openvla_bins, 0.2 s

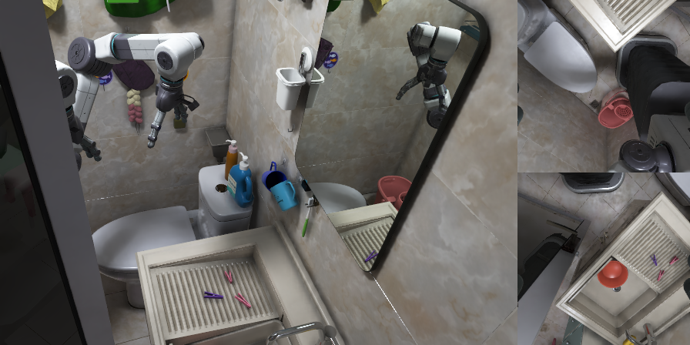R -428 -3 978, -12 74 66, 42 -56 71, 126, tips 0 -75 146, 12 74 147, -12 74 147. L -260 -123 1216, -22 70 68, -42 56 -72, 126, tips 0 75 145, 12 -74 147, -12 -74 147. Camera 1348, 12 -75 -65

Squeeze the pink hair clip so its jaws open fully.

127 132 132 126 129 127 255 128 128 128 128 128 128 128 128 128 130 137 133 128 126 130 255 128 128 128 128 128 128 128 128 128
